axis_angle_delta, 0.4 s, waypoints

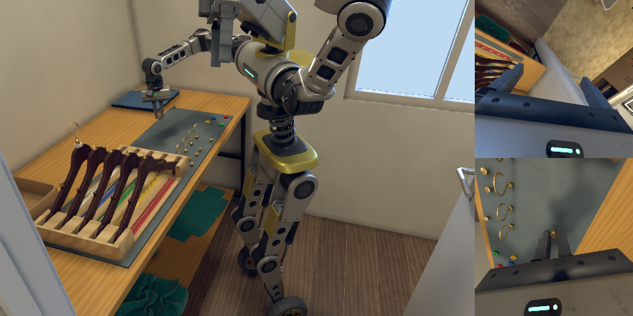R 366 -375 524, -1 -1 -100, 99 -16 -1, 13. L 302 305 957, 19 35 -92, 12 92 37, 110. Base. Camera 498 940 1166, -29 -78 -56, -94 34 0

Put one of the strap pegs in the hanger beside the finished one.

right position: 9.2 11.1 3.7; rotation: 0.02 -0.17 -0.99 1.1; gripper: 0.0
left position: 0.0 0.0 0.0
